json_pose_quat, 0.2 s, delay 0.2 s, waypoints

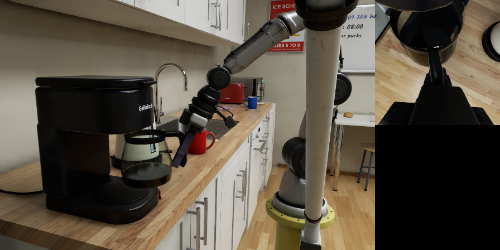R 308 129 98, 40 16 -90, 38 -93 0, 17. Camera 12 800 339, 36 -91 -19, -93 -37 0
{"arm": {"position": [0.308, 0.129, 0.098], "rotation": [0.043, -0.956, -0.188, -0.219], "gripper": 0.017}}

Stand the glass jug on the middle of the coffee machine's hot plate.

{"arm": {"position": [0.309, 0.152, 0.101], "rotation": [0.036, -0.963, -0.128, -0.233], "gripper": 0.000}}
